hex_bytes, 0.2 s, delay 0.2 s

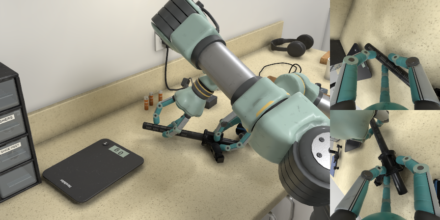R 149 568 856, -78 63 -4, 62 77 17, 29, tips 0 -1 145, 38 15 149, -19 17 148. L 2 565 907, -61 79 6, 61 42 67, 30, tips 0 17 147, 26 -16 147, -18 -11 149. Camera 1514, 0 49 87, 100 0 0

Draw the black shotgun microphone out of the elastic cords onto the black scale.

800800800800800800E608008008008008008008008008008007FF800800800800E6A80083F8077FA8257FD81D8127FC
